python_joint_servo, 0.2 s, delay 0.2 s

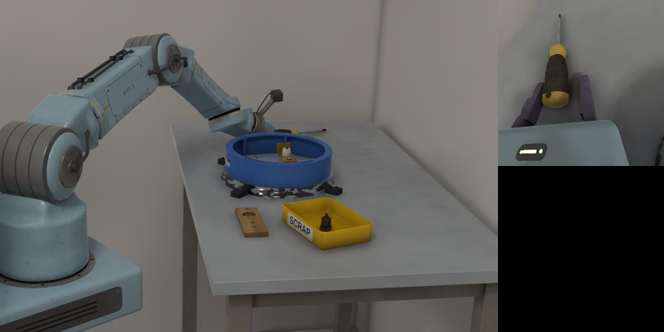R joints -30 73 -12 56 -107 24 -59, 846 271 19, 89 -7 -44, -7 -100 0, 53. Torso joints 458. Camera -506 -1114 609, 63 70 -32, 75 -66 3
arm.servo_j([-0.524, 1.274, -0.217, 0.980, -1.874, 0.427, -1.027])
arm.gripper.move(0.053)
torso.move(0.458)

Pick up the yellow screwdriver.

arm.servo_j([-0.490, 1.342, -0.153, 0.805, -1.664, 0.460, -1.320])
